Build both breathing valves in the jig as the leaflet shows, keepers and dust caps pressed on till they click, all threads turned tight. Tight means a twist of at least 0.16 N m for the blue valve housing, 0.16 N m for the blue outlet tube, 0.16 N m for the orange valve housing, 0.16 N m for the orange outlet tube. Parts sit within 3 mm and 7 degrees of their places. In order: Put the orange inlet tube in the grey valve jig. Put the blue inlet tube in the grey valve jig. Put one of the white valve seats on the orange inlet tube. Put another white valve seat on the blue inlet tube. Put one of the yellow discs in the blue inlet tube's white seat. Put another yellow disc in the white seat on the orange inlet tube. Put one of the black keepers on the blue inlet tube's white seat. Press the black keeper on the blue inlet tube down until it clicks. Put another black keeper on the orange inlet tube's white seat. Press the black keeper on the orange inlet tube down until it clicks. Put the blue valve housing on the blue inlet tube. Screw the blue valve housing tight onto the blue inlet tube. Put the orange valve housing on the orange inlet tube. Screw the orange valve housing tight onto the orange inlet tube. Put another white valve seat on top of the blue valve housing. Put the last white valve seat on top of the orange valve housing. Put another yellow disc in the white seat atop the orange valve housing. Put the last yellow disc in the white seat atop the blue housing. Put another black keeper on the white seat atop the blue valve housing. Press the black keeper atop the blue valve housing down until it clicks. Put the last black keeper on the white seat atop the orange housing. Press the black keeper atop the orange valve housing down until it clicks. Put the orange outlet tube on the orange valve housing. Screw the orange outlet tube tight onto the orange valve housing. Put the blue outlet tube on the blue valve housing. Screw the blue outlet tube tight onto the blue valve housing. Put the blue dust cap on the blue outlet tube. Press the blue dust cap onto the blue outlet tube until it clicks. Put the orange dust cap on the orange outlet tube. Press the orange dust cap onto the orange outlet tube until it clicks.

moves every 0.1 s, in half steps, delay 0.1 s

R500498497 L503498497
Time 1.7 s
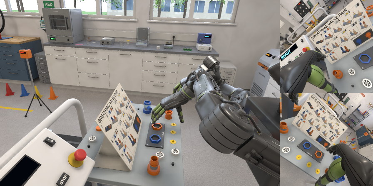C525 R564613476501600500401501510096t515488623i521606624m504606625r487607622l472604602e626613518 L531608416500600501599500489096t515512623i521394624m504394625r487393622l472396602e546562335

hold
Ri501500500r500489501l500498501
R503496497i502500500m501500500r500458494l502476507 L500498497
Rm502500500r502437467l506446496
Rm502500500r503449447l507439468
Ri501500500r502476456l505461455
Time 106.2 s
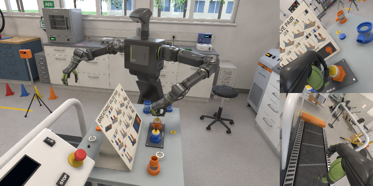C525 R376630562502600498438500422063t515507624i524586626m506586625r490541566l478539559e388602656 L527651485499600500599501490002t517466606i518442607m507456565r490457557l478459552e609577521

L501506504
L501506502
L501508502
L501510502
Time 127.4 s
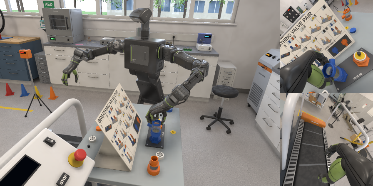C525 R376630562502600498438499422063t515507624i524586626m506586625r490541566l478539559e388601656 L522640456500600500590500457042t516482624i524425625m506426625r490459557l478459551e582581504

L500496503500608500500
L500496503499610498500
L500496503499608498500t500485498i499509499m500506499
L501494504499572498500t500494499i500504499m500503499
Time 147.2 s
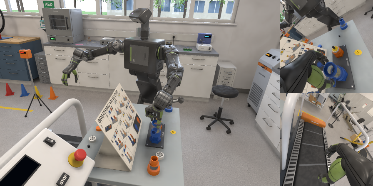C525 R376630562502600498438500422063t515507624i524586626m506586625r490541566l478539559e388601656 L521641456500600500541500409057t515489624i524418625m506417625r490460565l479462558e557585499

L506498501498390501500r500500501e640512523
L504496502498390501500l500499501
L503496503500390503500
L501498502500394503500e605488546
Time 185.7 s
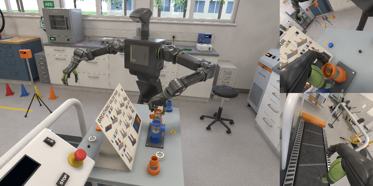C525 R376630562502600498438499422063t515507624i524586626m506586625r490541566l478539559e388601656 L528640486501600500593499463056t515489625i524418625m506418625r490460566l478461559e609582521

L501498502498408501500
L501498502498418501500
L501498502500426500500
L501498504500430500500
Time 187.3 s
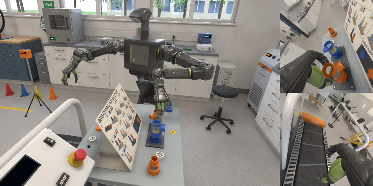C525 R376630562502600498438500422063t515507624i524586626m506586625r490541566l478539559e388601656 L528640486500600499480500598047t515483624i524421626m506422625r490460565l479461559e600586514

Lm500499500
hold
Lt500495500i500505500m500506500
Lm500505500
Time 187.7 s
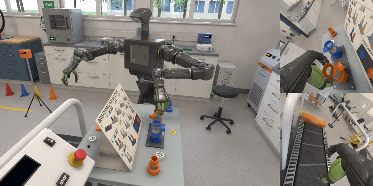C525 R376630562502600498438500422063t515507624i524586626m506586625r490541566l478539559e388601656 L528640486500600500480500598050t515486624i524421626m506421626r490460566l479461559e600586514

Lt500495500i500505500m500506500
L501500502t500498500i500502500m500501500
L501500502501520502500t500491499i500504499m500504499r500500499l500500499
L501500502503564500500t501484498i499507499m500507498r500500497l500500497
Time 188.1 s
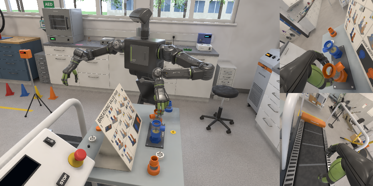C525 R376630562502600498438500422063t515507624i524586626m506586625r490541566l478539559e388601656 L528640486500600500482500598045t515484625i524424626m506425626r490460566l479461559e602586515

L501500502501594502500t501481496i499508498m500508497l501500497
L501498502501600502500t501481496i499509498m500509497r500500497
L501498502501594502500i499510498r500500497l501499498
L500498500500584503500l500500498
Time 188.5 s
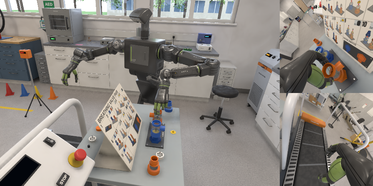C525 R376629562502600498438499422063t515507624i524586626m506586625r490541566l478539559e388601656 L528640486501600501546499589042t516482624i524425625m506426625r490460563l479461556e614580526

L500498500500578503500r500500497l500500498
L500498500501574502500r500500497l500500498
L500498500501570502500
L498498501500570503500r500499498l500499498
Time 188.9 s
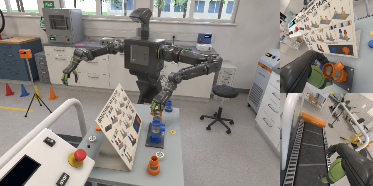C525 R376630562502600498438499422063t515507624i524586626m506586625r490541566l478539559e388601656 L528641486501600501587499549042t516483624i524425625m506426625r490460559l479460554e616578529

L498498501500572503500
L500498503500580500500
L498498504500588500500t500482497m500508498r500499499l500499499e461512459
L498498504501596502500
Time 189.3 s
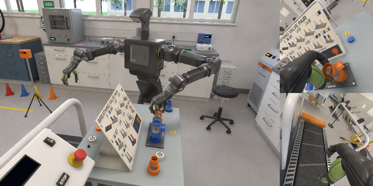C525 R376630562502600498438499422063t515507624i524586626m506586625r490541566l478539559e388601656 L528641486501600500600499494042t516482624i524425625m506426625r490459558l478459552e611581523

L497498503501604502500
L498498504501608502500r499499499
L499498506500610500500
L499500506500610500500e417510452
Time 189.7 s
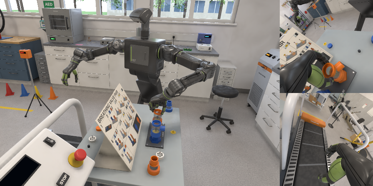C525 R376630562502600498438500422063t515507624i524586626m506586625r490541566l478539559e388601656 L527641486500600501567501426042t516483624i524425625m506426625r490458557l478458551e595586511

L501498504500608500500i499509499r500499499
L501498504500582500500t500492499i500504499m500504499
L501498504500538500500t500501500i500499500m500499500r500501500
L503498503499510498500t500502500i500498500m500498500r500501500
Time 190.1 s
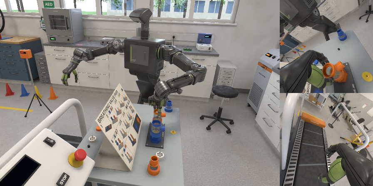C525 R376630562502600498438500422063t515507624i524586626m506586625r490541566l478539559e388601656 L527641487499600501507501400043t516483624i524425625m506426625r490457556l478458551e584587505

Lt500504500i500496500m500495500
Lt499505500i500493500m500492500r500501502l500501502
Li500495500m500494500r500501506l501502503
Lt499502500l501502505
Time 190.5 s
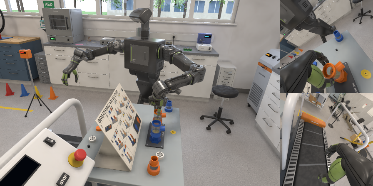C525 R376630562502600498438499422063t515507624i524586626m506586625r490541566l478539559e388601656 L527641487500600500506500400054t515488624i524419625m507419625r490459557l478459552e584587505

Ll501501504
Lr500500502l500500503
Lr500500502l500500503
L503498500500470500500r500500502l500500502
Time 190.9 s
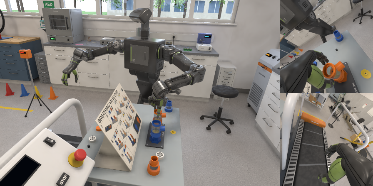C525 R376630562502600498438500422063t515507624i524586626m506586625r490541566l478539559e388601656 L527641487500600500506500400057t515489624i524418625m507418625r490460563l479460557e584587505

L502498499500426500500r500500502
L503498500500400500500r500500502l500500501e573490536
L503498500500392500500
L503496500498392501500
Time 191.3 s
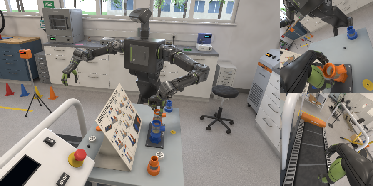C525 R376630562502600498438500422063t515507624i524586626m506586625r490541566l478539559e388601656 L527641486501600500558500419057t515489624i524418625m507418625r490460565l478461559e597585512

L503498500497392500500
L503496500500396500500
L501496502498402501500
L501498502498410501500
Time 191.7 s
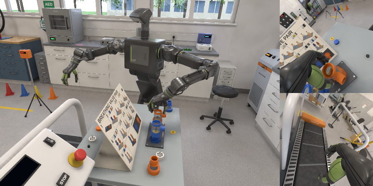C525 R376630562502600498438499422063t515507624i524586626m506586625r490541566l478539559e388601656 L528640486501600501599499485057t515489624i524418625m507418625r490460566l478461559e612581524

L501498502498420501500
L501498502500428500500
L501500504500430500500
L503500503500428500500
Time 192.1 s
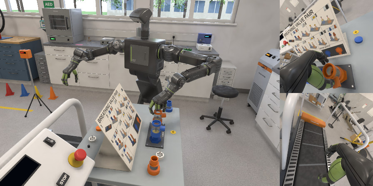C525 R376630562502600498438500422063t515507624i524586626m506586625r490541566l478539559e388602656 L528640486501600500591499542057t515489624i524418625m507418625r490460566l478461559e616578529

L501498502500428500500
L501496502499426498500
L501498502499416498500e475510469
L502498499497408500500t500496500i500503500m500503500
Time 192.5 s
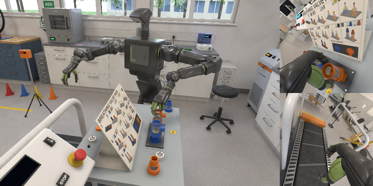C525 R376630562502600498438499422063t515507624i524586626m506586625r490541566l478539559e388601656 L528641486501600501555499584057t515489624i524418625m507418625r490460566l478461559e614580526

L502496499497400500500i500502500m500502500
L501498502499396498500t500498500i500502500m500502500
L500498503499428498500t500495500i500503500m500503500
Lt500499500i500501500m500501500
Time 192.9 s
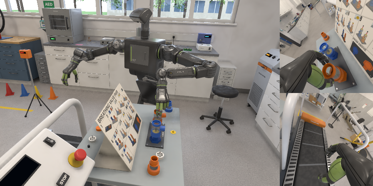C525 R376630562502600498438500422063t515507624i524586626m506586625r490541566l478539559e388601656 L528640486499600500486500599051t515486624i524420625m506420625r490460566l478461559e601586515

L504498502502494499500
L504498502t500501500
Lt500501500
hold
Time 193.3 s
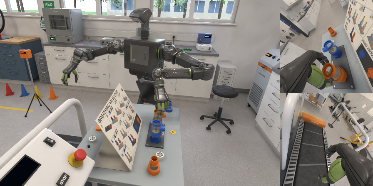C525 R376630562502600498438499422063t515507624i524586626m506586625r490541566l478539559e388601656 L528640486500600500480500598050t515485624i524421625m506421625r490460566l478461559e600587515

Lt500495500i500505500m500505500
hold
Li500505500m500505500
Lt500498500i500501500m500501500
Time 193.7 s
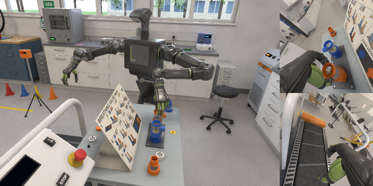C525 R376630562502600498438500422063t515507624i524586626m506586625r490541566l478539559e388601656 L528641486500600501480499598045t515484625i524424625m506424626r490460566l478461559e600587515

L501500502499510498500t501491499i499503500m500503499r500500499l501500499
L500500500500550500500t501484497i499506499m500506498r500500497l501500497
L500500500501588502500t501481497i499508499m500507498
L504500502501600502500r500500497
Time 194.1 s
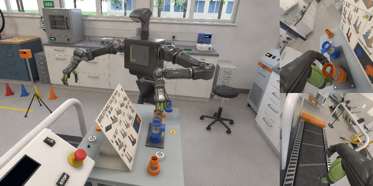C525 R376630562502600498438500422063t515507624i524586626m506586625r490541566l478539559e388601656 L528641486501600501505499600043t515482624i524424625m506425625r490460564l479461558e608583520

L504500502501598502500i499510498m500509498r500500497l501500498
L500498500501588502500t501482496l501499498
L499498498500580503500r500500497l500500498
L500498500500574503500l500500498
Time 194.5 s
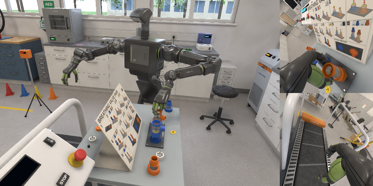C525 R376630562502600498438499422063t515507624i524586626m506586625r490541566l478539559e388601656 L528641486501600501568499573042t515482624i524425625m506426625r490460561l479460555e616579529

L500498500501572502500m500508498r500499497l500500498
L500498500501570502500
L498498501501570502500t500482496r500499498l500499498
L498498504500578500500
